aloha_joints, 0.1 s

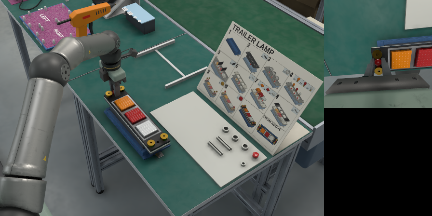R joints -49 58 -15 61 13 61 36, 553 446 81, 3 0 -100, -2 -100 0, 19. Torso joints 514. Base. Camera 38 -549 1089, 42 57 -70, 81 -59 1
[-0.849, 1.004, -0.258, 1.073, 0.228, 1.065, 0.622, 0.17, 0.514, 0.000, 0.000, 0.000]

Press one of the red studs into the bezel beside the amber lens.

[-0.850, 1.018, -0.259, 1.057, 0.228, 1.075, 0.626, 0.31, 0.514, 0.000, 0.000, 0.000]
